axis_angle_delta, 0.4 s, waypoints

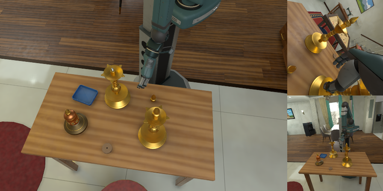R 160 -389 204, -23 -17 -96, 58 -82 1, 59, tips 15 10 124, 22 84 125, 4 83 126. Base. Camera 565 -776 1033, -35 35 -87, 67 74 2

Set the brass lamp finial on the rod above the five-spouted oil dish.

position: 5.6 5.8 -11.8; rotation: 0.14 -0.12 0.98 9.0; gripper: 5.9; thumb: 0.0 0.0 0.0; index: 0.0 0.0 0.0; middle: 0.0 0.0 0.0
base: 0.0 0.0 0.0
